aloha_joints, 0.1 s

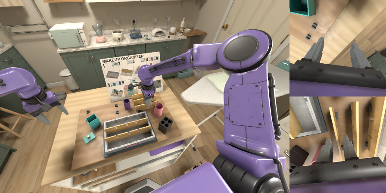R joints 139 22 26 98 -23 -66 146, 523 -202 95, 0 0 -100, 100 -8 0, 28. L joints 137 38 39 92 -28 -89 82, 538 251 166, 0 0 -100, -38 92 0, 66. Torso joints 698. Base. Camera 125 -30 586, 65 -26 -71, -37 -93 0
[2.396, 0.661, 0.689, 1.610, -0.482, -1.557, 1.427, 0.70, 2.420, 0.392, 0.456, 1.707, -0.406, -1.154, 2.546, 0.30, 0.698, 0.000, 0.000, 0.000]

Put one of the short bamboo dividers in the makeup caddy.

[2.397, 0.662, 0.689, 1.611, -0.483, -1.556, 1.426, 0.70, 2.383, 0.387, 0.451, 1.715, -0.448, -1.098, 2.546, 0.30, 0.699, 0.000, 0.000, 0.000]
